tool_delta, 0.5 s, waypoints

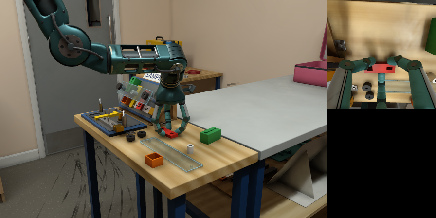R 16 325 838, 0 100 0, 13 0 -99, 34, tips 0 -24 151, 21 12 151, -24 14 151. Base. Camera 1192, 0 29 96, 100 1 0

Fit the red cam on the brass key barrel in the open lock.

R499500476503510455486t500504498i493495497m511494496 B500500500
